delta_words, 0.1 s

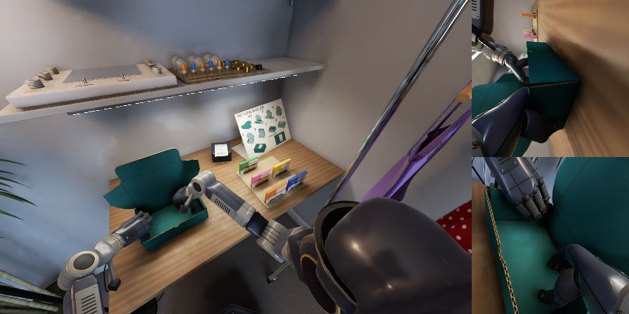R -226 634 397, 0 100 0, -95 0 32, 47, tips 15 13 125, 21 75 125, 4 76 125, -12 76 121, -27 78 109. L -381 615 316, -40 64 66, -83 5 -55, 9, tips 15 -36 123, 20 -60 125, 5 -59 126, -12 -59 121, -27 -57 109. Base. Camera 651, 0 64 77, 100 0 0

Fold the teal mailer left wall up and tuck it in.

R right 2 down 15 near 2 tipnear 1 tipright 1 close 1t500506499i500507501m500500501r500500500l500500500 L left 1 down 9 away 1 tipnear 2 ccw 1 tipleft 3 close 9t499480492i500509497m500509497r501504499l501500500 B500500500
